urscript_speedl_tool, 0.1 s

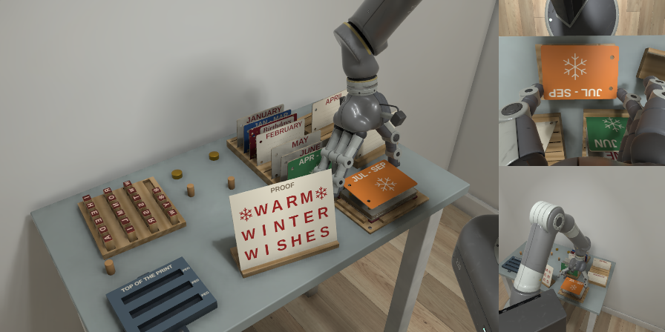R 235 626 813, 12 97 -21, -86 -1 -52, 133, tips 0 -81 176, 30 111 167, 0 75 178, -30 113 167. Base. Camera 692, -1 60 80, 100 2 0

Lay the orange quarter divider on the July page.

speedl(in_tool([-0.015, -0.039, 0.004, 0.00, 0.00, 0.00]), a=5)
rq_move(57)
set_thumb([0.000, 0.000, 0.000])
set_index([0.000, 0.000, 0.000])
set_middle([0.000, 0.000, 0.000])
set_ring([0.000, 0.000, 0.000])
set_base([0.000, 0.000, 0.00])
